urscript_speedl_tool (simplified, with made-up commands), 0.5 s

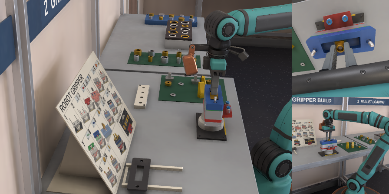R 250 655 1433, 0 100 1, -3 1 -100, 18. Camera 798, 1 43 90, 100 -3 0

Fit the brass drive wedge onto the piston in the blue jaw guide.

speedl(in_tool([0.002, 0.001, 0.006, 0.00, 0.00, 0.00]), a=5)
rq_move(190)
